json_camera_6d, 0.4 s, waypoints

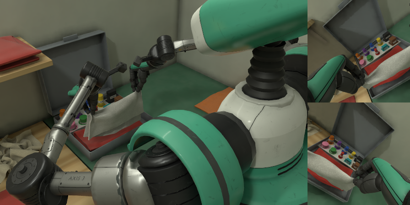R -57 -52 1136, -7 83 55, -69 -44 58, 0, tips 20 43 123, 26 56 127, 5 47 123, -10 43 56, -22 42 51. L -211 25 1024, 2 79 61, 64 45 -62, 0, tips 17 -37 123, 24 -49 125, 5 -45 123, -10 -43 56, -22 -42 51. Base. Camera 789, 0 -83 -56
{"right": {"position": [-0.057, -0.052, 1.136], "rotation": [-0.722, 0.341, -0.602, -0.688, -0.438, 0.578], "gripper": 0.000, "thumb": [0.020, 0.043, 0.123], "index": [0.026, 0.056, 0.127], "middle": [0.005, 0.047, 0.123], "ring": [-0.010, 0.043, 0.056], "little": [-0.022, 0.042, 0.051]}, "left": {"position": [-0.211, 0.025, 1.024], "rotation": [0.769, -0.402, 0.498, 0.639, 0.455, -0.620], "gripper": 0.000, "thumb": [0.017, -0.037, 0.123], "index": [0.024, -0.049, 0.125], "middle": [0.005, -0.045, 0.123], "ring": [-0.010, -0.043, 0.056], "little": [-0.022, -0.042, 0.051]}, "base": [0.000, 0.000, 0.000]}

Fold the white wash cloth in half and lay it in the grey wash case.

{"right": {"position": [-0.055, -0.025, 1.155], "rotation": [-0.727, 0.340, -0.596, -0.683, -0.448, 0.577], "gripper": 0.000, "thumb": [0.020, 0.071, 0.108], "index": [0.018, 0.033, 0.117], "middle": [0.005, 0.037, 0.116], "ring": [-0.010, 0.043, 0.056], "little": [-0.021, 0.041, 0.052]}, "left": {"position": [-0.205, 0.056, 1.039], "rotation": [0.769, -0.399, 0.499, 0.639, 0.465, -0.613], "gripper": 0.000, "thumb": [0.020, -0.068, 0.108], "index": [0.018, -0.030, 0.116], "middle": [0.005, -0.035, 0.116], "ring": [-0.010, -0.043, 0.056], "little": [-0.022, -0.042, 0.051]}, "base": [0.000, 0.000, 0.000]}
